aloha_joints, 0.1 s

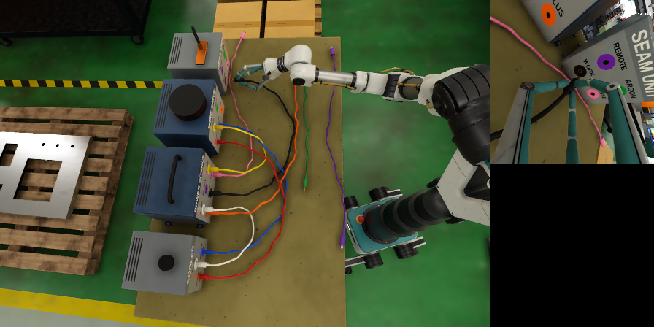R joints -17 32 34 101 34 -41 61, 480 -736 56, 79 -34 -51, -10 -89 44, 14, tips 0 -14 199, 9 5 197, -13 8 199. Torso joints 409. Base. Camera 541 16 1089, 2 -34 -94, -96 27 -12
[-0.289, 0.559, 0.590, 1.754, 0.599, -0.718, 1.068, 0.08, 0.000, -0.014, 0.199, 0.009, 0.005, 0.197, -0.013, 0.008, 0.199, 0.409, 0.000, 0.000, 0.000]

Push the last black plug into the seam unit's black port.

[-0.252, 0.580, 0.564, 1.710, 0.608, -0.709, 1.058, 0.00, -0.001, -0.005, 0.196, 0.006, 0.004, 0.196, 0.000, -0.003, 0.193, 0.409, 0.000, 0.000, 0.000]
